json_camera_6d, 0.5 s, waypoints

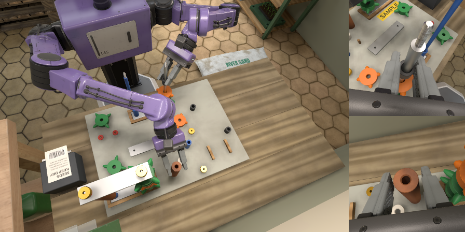R 8 169 622, 24 92 32, -93 31 -19, 43. L -33 -127 663, -52 79 32, -78 -59 21, 23. Base. Camera 786, 6 -40 -91
{"right": {"position": [0.008, 0.169, 0.622], "rotation": [0.275, 0.250, -0.928, -0.931, 0.311, -0.192], "gripper": 0.043}, "left": {"position": [-0.033, -0.127, 0.663], "rotation": [-0.359, 0.137, -0.923, -0.777, -0.592, 0.214], "gripper": 0.023}, "base": [0.000, 0.000, 0.000]}

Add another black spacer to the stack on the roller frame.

{"right": {"position": [0.008, 0.170, 0.622], "rotation": [0.279, 0.244, -0.929, -0.931, 0.308, -0.199], "gripper": 0.043}, "left": {"position": [-0.037, -0.103, 0.719], "rotation": [-0.363, 0.136, -0.922, -0.768, -0.604, 0.213], "gripper": 0.000}, "base": [0.000, 0.000, -0.001]}
